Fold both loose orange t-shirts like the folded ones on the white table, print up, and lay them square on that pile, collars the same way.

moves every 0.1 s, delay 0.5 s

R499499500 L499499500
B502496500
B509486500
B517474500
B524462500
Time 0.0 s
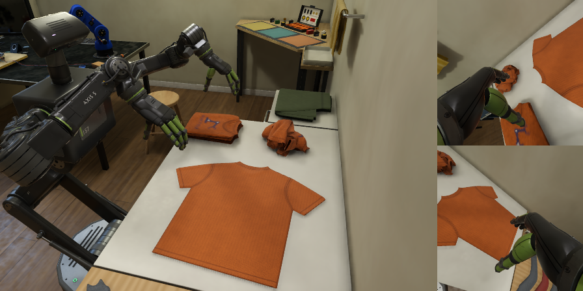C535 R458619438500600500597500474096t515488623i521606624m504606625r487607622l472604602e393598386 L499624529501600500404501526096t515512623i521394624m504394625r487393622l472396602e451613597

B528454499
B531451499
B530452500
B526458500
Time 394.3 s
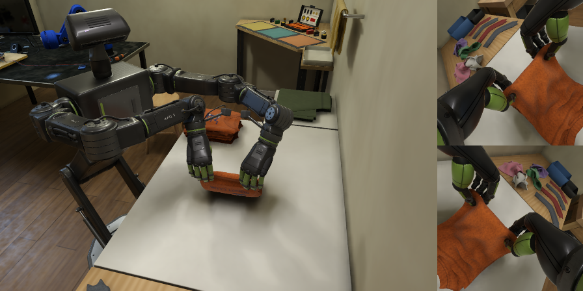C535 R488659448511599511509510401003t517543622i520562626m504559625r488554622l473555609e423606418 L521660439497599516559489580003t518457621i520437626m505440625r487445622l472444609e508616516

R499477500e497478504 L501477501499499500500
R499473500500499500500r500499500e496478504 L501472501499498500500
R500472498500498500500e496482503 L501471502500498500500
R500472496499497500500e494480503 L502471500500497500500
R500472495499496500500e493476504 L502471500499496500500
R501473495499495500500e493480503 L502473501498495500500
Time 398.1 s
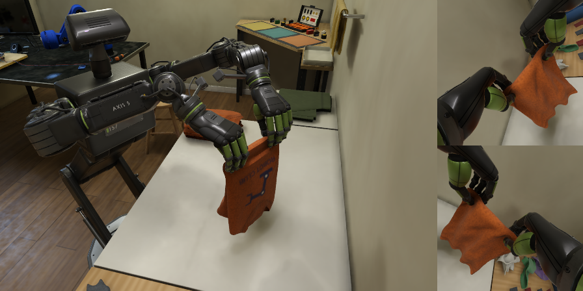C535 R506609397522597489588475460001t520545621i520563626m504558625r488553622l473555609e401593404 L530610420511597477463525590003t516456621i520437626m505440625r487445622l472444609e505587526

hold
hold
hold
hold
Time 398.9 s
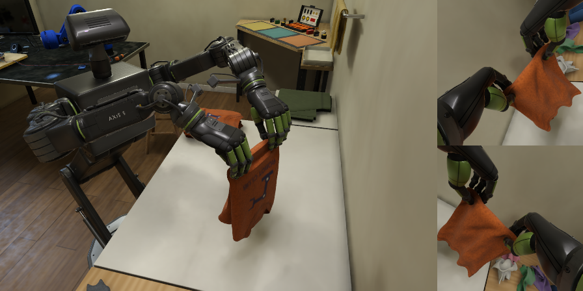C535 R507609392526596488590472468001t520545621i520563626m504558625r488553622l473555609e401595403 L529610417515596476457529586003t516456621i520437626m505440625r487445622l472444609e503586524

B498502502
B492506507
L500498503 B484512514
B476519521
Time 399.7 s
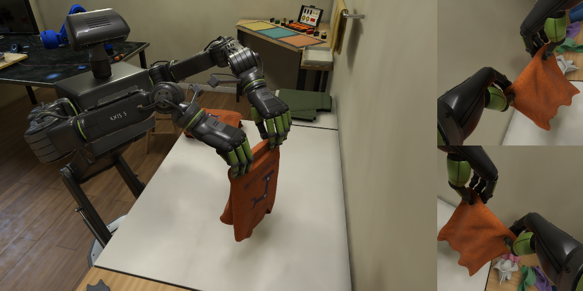C535 R508609394526596489590472468001t520545621i520563626m504558625r488553622l473555609e401595405 L530610418515596476456528585003t516456621i520437626m505440625r487445622l472444609e503586527

B448539546
B445540547
B444541548
B445541547
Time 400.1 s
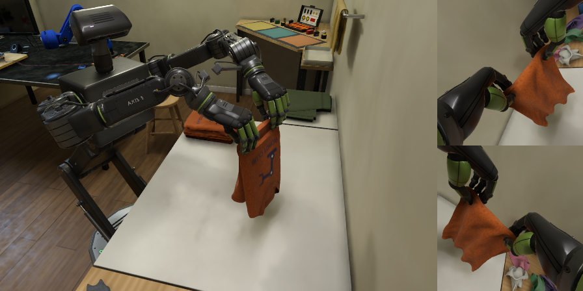C535 R514609420527596490593472475001t521545621i520563626m504558625r488553622l473555609e407595422 L534610446517596477450528582003t516456621i520437626m505440625r487445622l472444609e498585552

B447539546
B450537543
B454534540
B460531535
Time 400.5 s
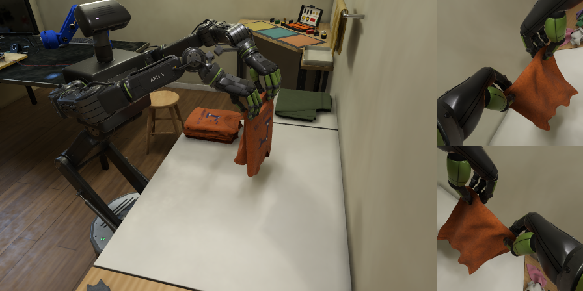C535 R520609463528596494595472488001t521545621i520563626m504558625r488553622l473555609e413595451 L536610492520596480440528574003t516456621i520437626m505440625r487445622l472444609e487585592

B466526530
B473521523
B481515517
B489508510
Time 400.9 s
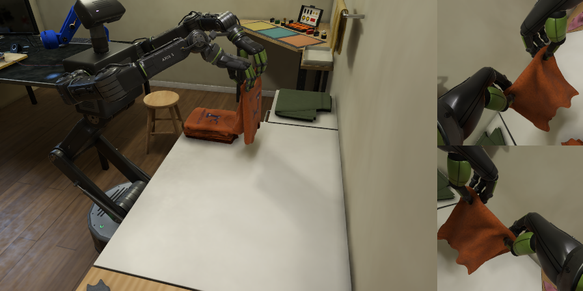C535 R519609510528596498596472501001t521545621i520563626m504558625r488553622l473555609e415595482 L531609541523596482430529565003t516456621i520437626m505440625r487445622l472444609e469586631

hold
hold
hold
hold
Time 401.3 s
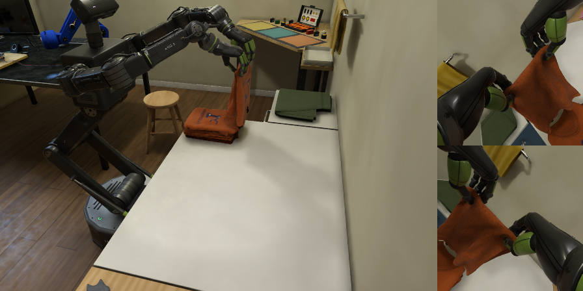C535 R515608540529596500595471510000t521545621i520563626m504558625r488553622l473555609e414595503 L524609572524596484424529558003t516456621i520437626m505440625r487445622l472444609e454586656

hold
hold
hold
hold
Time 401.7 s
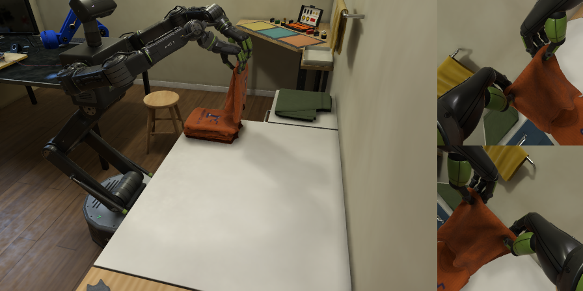C535 R514609545529596501595472511000t521545621i520563626m504558625r488553622l473555609e414595507 L523610577525596485423529557003t516456621i520437626m505440625r487445622l472444609e451586660

R499499500500500500500 L499499500
hold
hold
hold
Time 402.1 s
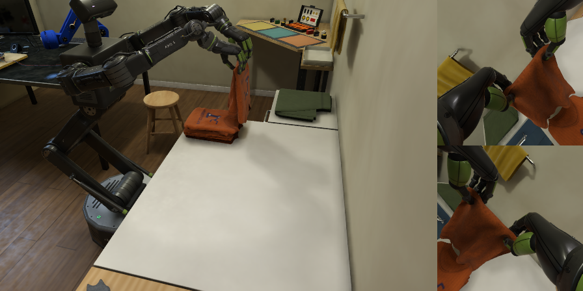C535 R514609545529596501595471511000t521545621i520563626m504558625r488553622l473555609e414595506 L523609577525596485423529557003t516456621i520437626m505440625r487444622l472444609e451586661

hold
hold
hold
hold
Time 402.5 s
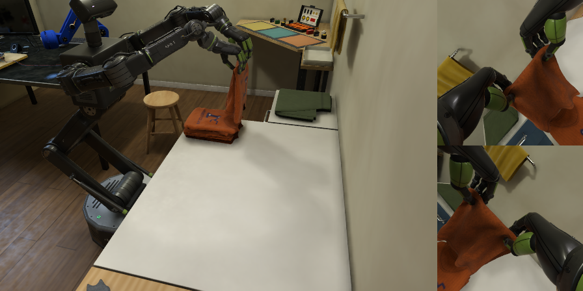C535 R514609545528596501595472512000t521545621i520563626m504558625r488553622l473555609e414595507 L523610577525596485423528557003t516456621i520438626m505440625r487444622l472444609e451586661

hold
hold
hold
hold
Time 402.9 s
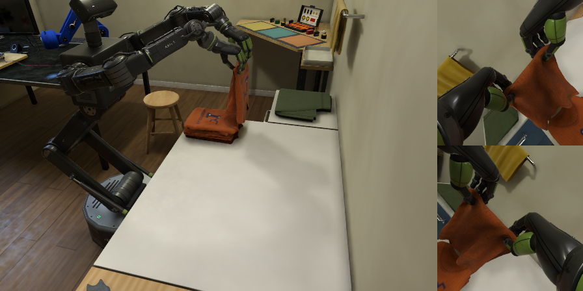C535 R514609545528596501595472512000t521545621i520563626m504558625r488553622l473555609e414595507 L523609577525596485423529557003t516456621i520438626m505440625r487444622l472444609e451585661

hold
hold
hold
hold
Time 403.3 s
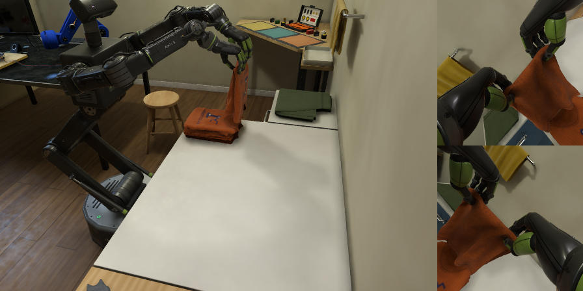C535 R514609545528596501595472512000t521545621i520563626m504558625r488553622l473555609e414595507 L523609577525596485423529557003t516456621i520438626m505440625r487444622l472444609e451585661

hold
hold
hold
hold
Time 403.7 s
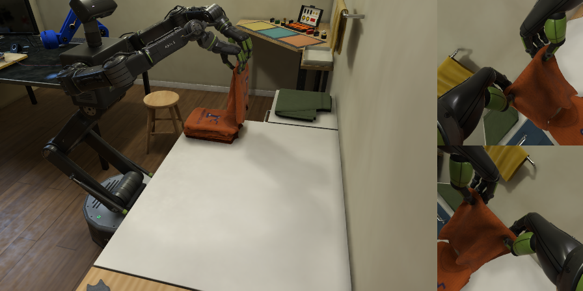C535 R514609545528596501595472512000t521545621i520563626m504558625r488553622l473555609e414595507 L523609577525596485423529557003t516456621i520437626m505440625r487444622l472444609e451585661

hold
hold
hold
hold
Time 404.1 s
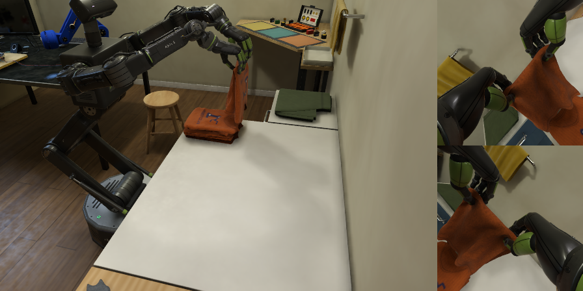C535 R514609545528596501595472512000t521545621i520563626m504558625r488553622l473555609e414595507 L523609577525596485423529557003t516456621i520437626m505440625r487444622l472444609e451585661

hold
R502499497 L502499500
R506500496 L506500500
R510501495 L509501499
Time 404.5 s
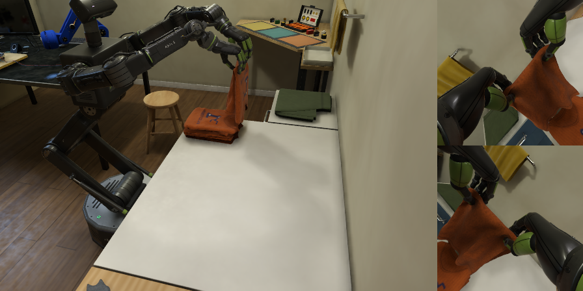C535 R514609545528596501595472512000t521545621i520563626m504558625r488553622l473555609e414595507 L523609577525596485423529557003t516456621i520437626m505440625r487444622l472444609e451585661

R513502495 L512502499500499500500
R515503495499500499500 L514503499500498499500
R515504495499499499500 L514504499
R514505495 L513506499500499499500
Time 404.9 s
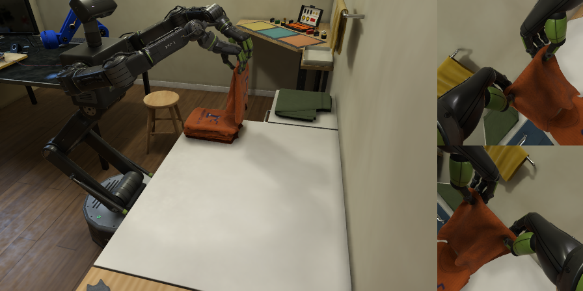C535 R515609545529596501595472512000t521545621i520563626m504558625r488553622l473555609e414595507 L523609576525596485423529557003t516456621i520437626m505440625r487444622l472444609e451586660

R512507495500500499500 L511507499499499499500
R511508495500499498500 L510508499500498499500
R510509495 L509509499500498499500
R509511495499500499500 L508511499
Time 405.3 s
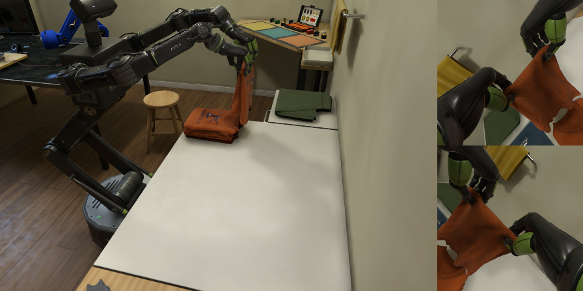C535 R521610544529596501595471513000t521545621i520563626m504558625r488553622l473555609e417597511 L529611576525596486422529556003t516456621i520437626m505440625r487444622l472444609e452588656

R508513496499500499500 L508513500500499499500
R506514497 L506515500500499498500
R503514497500500498500 L503515501
R500515497 L500515501500499499500
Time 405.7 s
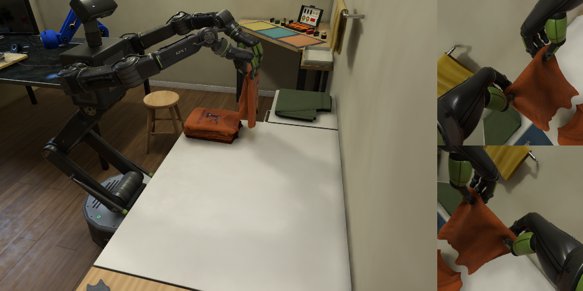C535 R527614542530595502594470515000t522545621i520563626m504558625r488553622l473555609e421600516 L535615574526595486422530555003t516456621i520437626m505440625r487444622l472444609e454592651

R498515497499500498500 L498514501500499498500e501503504
R497515498499500498500 L497514502499499498500e501502506
R496513498499500497500 L496513503499500497500
R493510499e495504489 L494511503
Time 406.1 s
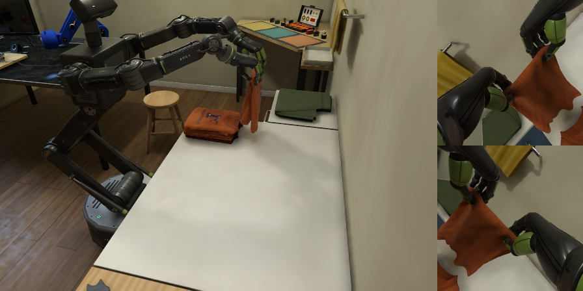C535 R530620542531595501594469515000t522545621i520563626m504558625r488553622l473555609e422602518 L538621574528595486422531554003t516456621i520437626m505440625r487444622l472444609e455594650

R491507499500501498500 L492508503500500498500
R487504500500501497500 L487504504500499498500
R483504501499500497500 L483503505500499498500
R481502501499500498500 L482503505500500498500
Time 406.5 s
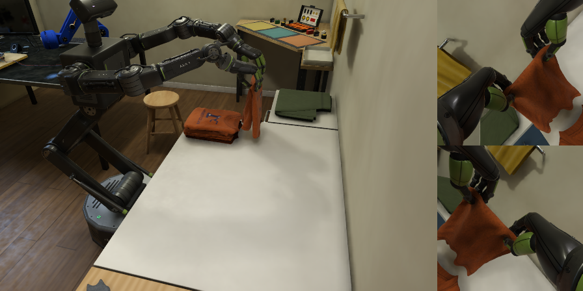C535 R530627542534594501593466516000t522545621i520563626m504558625r488553622l473555609e421608513 L537628574531594485422534553003t516456621i520437626m505440625r487444622l472444609e455596654

R481502501500501498500 L482502505499500498500
R482502502500501498500 L481502505499500498500
R481502502499500498500 L481502506500500498500e496495513
R481501502499500498500 L481502506500500498500
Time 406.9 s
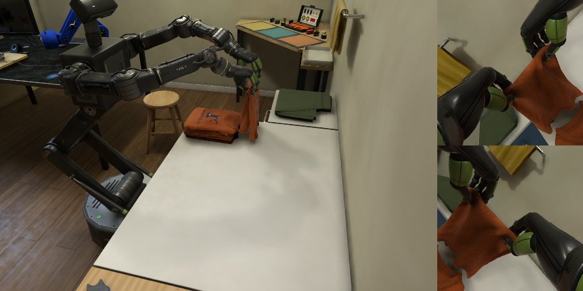C535 R527630543537593500592464516000t522545621i520563626m504558625r488553622l473555609e419608508 L534631575533593485423536553003t516456621i520437626m505440625r487444622l472444609e455595658

R480501502e490499488 L480501505500499498500
R480502502500500498500e490499488 L480502506500499498500
R480502502 L480503505
R480504502500501499500 L481505505500500499500
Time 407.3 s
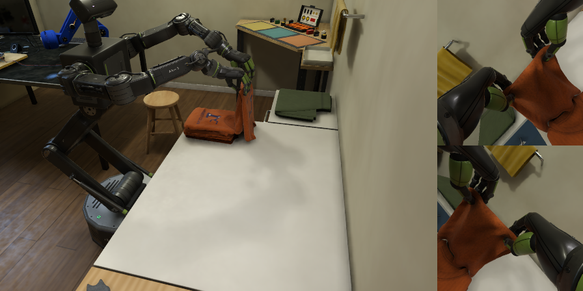C535 R519631544540592500591461516000t522545621i520563626m504558625r488553622l473555609e414609501 L526632576536592483425539553003t516456621i520437626m505440625r487444622l472444609e454594664

R481504502499501499500 L481505505500500498500
R481504502499500498500 L481506506
R482504501 L481506505500500499500
R482506501500501498500 L482506505500500498500
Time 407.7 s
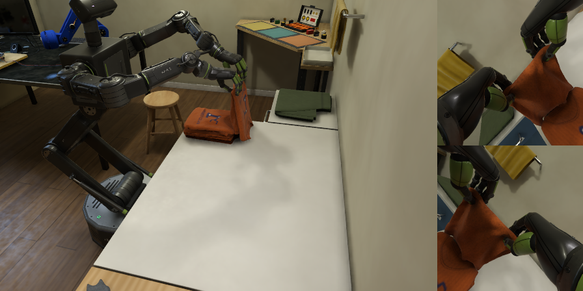C535 R511632546542591499589458517000t522545621i520563626m504558625r488553622l473555609e410609496 L518633578539591483426542552003t516456621i520437626m505440625r487444622l472444609e453592670

R483507501500501498500 L483507504
R485507502 L485508504500499499500
R487506501499500499500 L487507504500499499500e499502504
R489505501499500499500 L490506504500500499500e499501503
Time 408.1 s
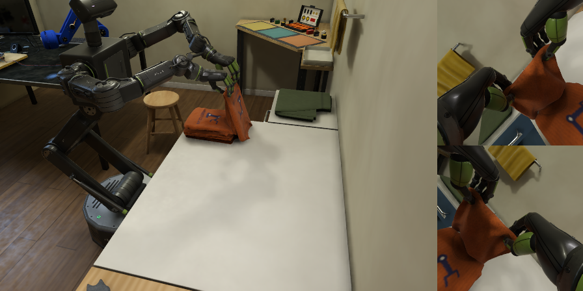C535 R503635548544590498588457517000t522545621i520563626m504558625r488553622l473555609e406611492 L511636580541590483427543552003t516456621i520437626m505440625r487444622l472444609e452593674

R492503500 L492504503500500499500
R496501499500501499500
hold
hold
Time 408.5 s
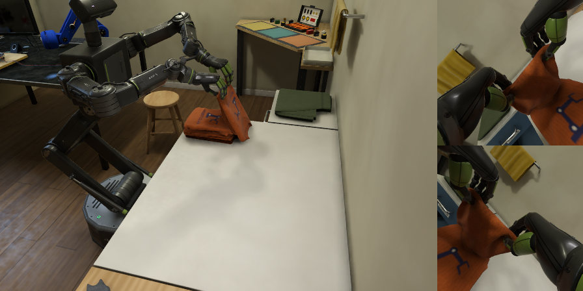C535 R497638549546589498588455517000t522545621i520563626m504558625r488553622l473555609e403613488 L504639581543589482428545552003t516456621i520437626m505440625r487444622l472444609e452596677

hold
hold
hold
hold
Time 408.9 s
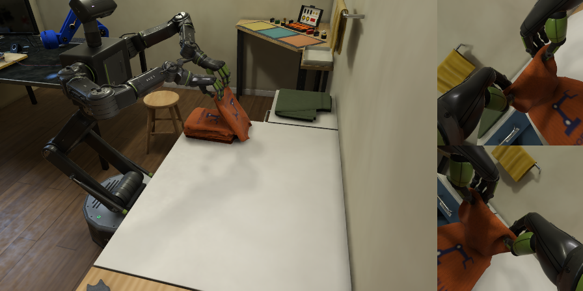C535 R495640550547588498587454517000t522545621i520563626m504558625r488553622l473555609e402615487 L502641582544588482428546552003t516456621i520437626m505440625r487444622l472444609e452596679

L499499501
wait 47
R497499498500501500500 L498499501500501500500
R494499497500502500500 L497500501
R491500497500503499500e497498498 L495501500500502499500
R489501498500504499500 L493502500500503499500
R488502498500504499500 L491504500500503500500
R487504499500504499500 L489505501500503500500
R486506499499503499500 L488506501499502499500
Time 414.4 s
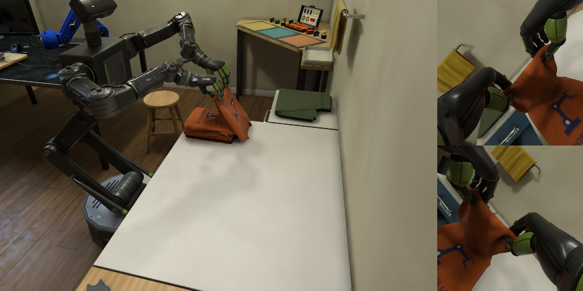C535 R494640550547588498587454517000t522545621i520563626m504558625r488553622l473555609e401615487 L502641582544588482429546553003t516456621i520437626m505440625r487444622l472444609e452596679

R486507500 L488508502499501499500
R486509500499501499500 L488510503500501499500
R486510500 L487511503500501499500
R486511501500501499500 L486511503
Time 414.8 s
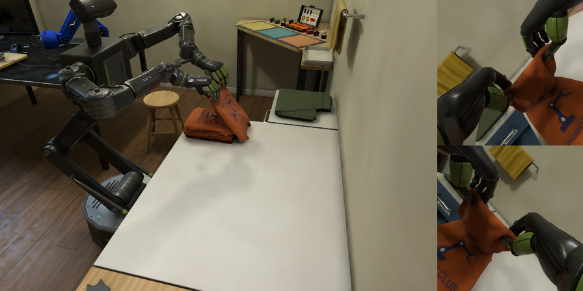C535 R490642549548588496587453513000t522545621i520563626m504558625r488553622l473555609e400616486 L499642581543588480431547556003t516456621i520437626m505440625r487444622l472444609e451598680

R486511502 L486511504
R486512502 L487512505500499499500e501505501
R486512502 L486513505
R486512503500500499500 L485513505
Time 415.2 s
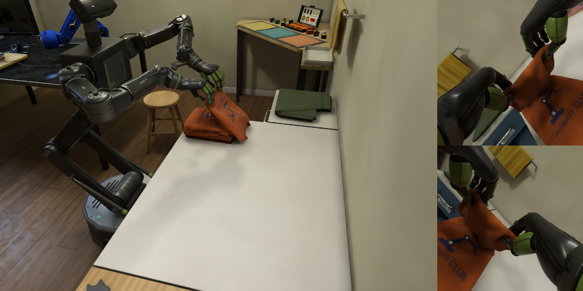C535 R485645550549587494587452511000t521545621i520563626m504558625r488553622l473555609e398618485 L494646581544587478433548557003t516456621i520437626m505440625r487444622l472444609e452600682

R487513503e497505498 L486514506500499500500
R487513503499499500500e497504498 L486514506500498500500
R487513503 L486514505
R487513502 L486513505
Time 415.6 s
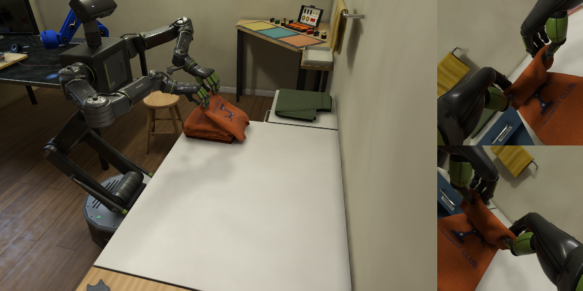C535 R479651551549587494587451511000t521545621i520563626m504558625r488553622l473555609e397622483 L488651583545586478434549557003t516456621i520437626m505440625r487444622l472444609e452604683

R487514502501500501500 L486514505501499501500
R487513502501499502500 L487513505501499502500
R489511502 L488512505501499502500
R492509502500500501500 L490509504501499502500
